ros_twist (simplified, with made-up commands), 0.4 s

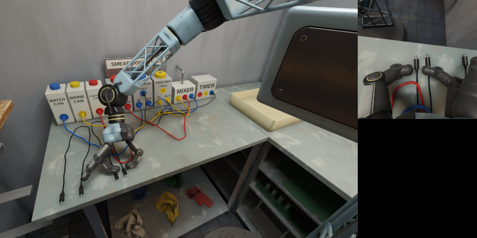R 538 246 810, -55 25 -79, 26 96 12, 19, tips 0 -22 158, 30 124 157, 0 20 160, -30 125 157. Camera 119 391 1332, 59 -58 -56, -67 -74 7

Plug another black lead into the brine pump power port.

twist: {linear: {x: 0.000, y: 0.000, z: -0.008}, angular: {x: 0.00, y: 0.00, z: 0.00}}
gripper: {position: 0.019}
thumb: {thumb_x: 0.000, thumb_y: 0.000, thumb_z: 0.000}
index: {index_x: 0.000, index_y: 0.000, index_z: 0.000}
middle: {middle_x: 0.000, middle_y: 0.000, middle_z: 0.000}
ring: {ring_x: 0.000, ring_y: 0.000, ring_z: 0.000}
